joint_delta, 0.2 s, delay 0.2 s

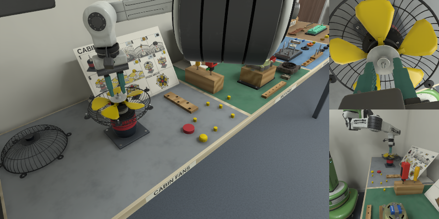R joints 56 87 -98 107 -96 84 -114, 748 -16 188, 0 0 -100, -25 -97 0, 28. Torso joints 518. Base. Camera 175 215 531, 65 -48 -59, -63 -78 -7

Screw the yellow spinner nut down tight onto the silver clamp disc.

R600521503592511502490515 B500500500
